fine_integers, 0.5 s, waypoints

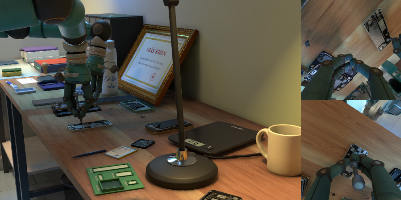R 509 -90 58, 1 0 -100, -52 85 -1, 3, tips 0 -9 145, 12 9 146, -12 13 145. L 580 46 55, -29 -12 -95, -70 -65 29, 0, tips 0 6 145, 12 -4 146, -12 -3 146. Base. Camera 172 -1256 391, 43 87 -25, 90 -45 -2
50940,-8987,5802,-8496,30183,-102,299,0,-914,14481,1152,882,14578,-1151,1310,14540,58002,4557,5467,26503,-11751,-3185,0,0,567,14510,1152,-393,14625,-1151,-317,14632,0,0,0

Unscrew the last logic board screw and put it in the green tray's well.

51006,-9111,5612,-12840,28626,-121,0,0,1155,13389,1152,-100,14192,-1152,-893,13540,57974,4552,5467,26459,-11707,-3119,0,0,388,14444,1151,-241,14542,-1151,-162,14586,54,0,2
